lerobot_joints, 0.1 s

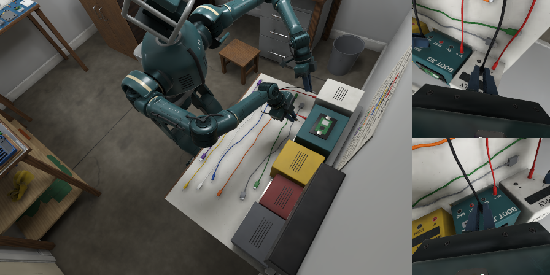R joints 95 4 -103 85 -113 58 -84, 527 109 103, 46 27 -84, 0 95 31, 10. L joints 105 68 -114 110 -97 46 -129, 518 276 114, 48 -26 -84, -1 95 -31, 10. Torso joints 343. Base. Camera 671 -477 982, -40 31 -86, 80 59 -15
{"right_j1.pos": 95.1, "right_j2.pos": 4.3, "right_j3.pos": -103.3, "right_j4.pos": 85.5, "right_j5.pos": -112.6, "right_j6.pos": 58.4, "right_j7.pos": -84.4, "right_grip.pos": 9, "left_j1.pos": 105.2, "left_j2.pos": 67.7, "left_j3.pos": -113.9, "left_j4.pos": 110.1, "left_j5.pos": -97.3, "left_j6.pos": 46.4, "left_j7.pos": -129.4, "left_grip.pos": 9, "t1.pos": 343.0, "forward.pos": 0.0, "left.pos": 0.0, "turn_left.pos": 0.0}

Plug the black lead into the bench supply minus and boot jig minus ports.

{"right_j1.pos": 94.8, "right_j2.pos": 4.1, "right_j3.pos": -103.4, "right_j4.pos": 85.1, "right_j5.pos": -112.8, "right_j6.pos": 58.3, "right_j7.pos": -84.3, "right_grip.pos": 0, "left_j1.pos": 104.7, "left_j2.pos": 67.2, "left_j3.pos": -114.0, "left_j4.pos": 110.0, "left_j5.pos": -97.8, "left_j6.pos": 46.0, "left_j7.pos": -128.8, "left_grip.pos": 0, "t1.pos": 342.9, "forward.pos": 0.1, "left.pos": 0.0, "turn_left.pos": 0.0}
